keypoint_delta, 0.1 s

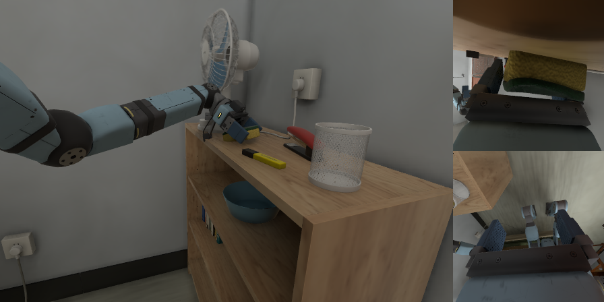R 272 -122 60, 0 100 0, 35 0 -93, 94. L 69 121 631, 71 56 -42, 51 0 86, 85. Camera 950, 1 27 96, 100 -3 0

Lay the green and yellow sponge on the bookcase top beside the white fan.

R500500500 L500501500501500499501500499
